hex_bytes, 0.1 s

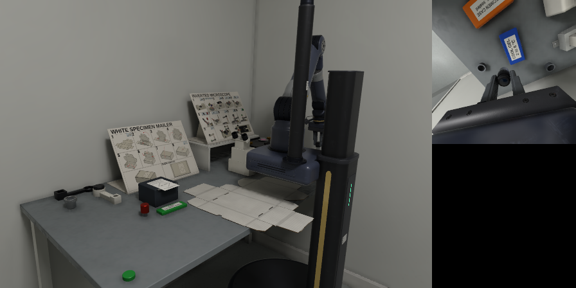R 580 362 1636, 8 100 5, -57 0 82, 28. Base. Camera 1265, 0 22 97, 100 -2 0

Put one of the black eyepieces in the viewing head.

8F08517517FC7BB7D7C7A800800800
